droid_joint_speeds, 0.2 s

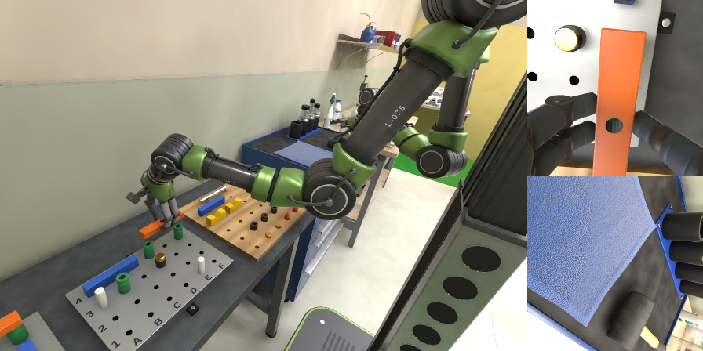R joints 31 -21 137 0 -108 -1, 382 -395 1094, 65 -37 -67, 58 -33 74, 126, tips 0 -75 146, 12 74 147, -12 74 147. L joints 22 13 84 16 -61 155, 583 398 969, -1 0 -100, 100 0 -1, 21, tips 0 19 145, 12 -19 146, -12 -19 146. Torso joints 802. Base. Camera 80 728 1439, 45 -76 -47, -82 -56 11

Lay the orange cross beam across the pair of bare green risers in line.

[0.00, 0.00, 0.00, 0.00, 0.00, 0.00, 0.00, 0.000, 0.000, 0.000, 0.000, 0.000, 0.000, 0.000, 0.000, 0.000, 0.00, -0.01, -0.09, 0.02, 0.10, -0.04, 0.95, 0.000, 0.000, 0.000, 0.000, 0.000, 0.000, 0.000, 0.000, 0.000, 0.000, 0.000, 0.000, 0.00]
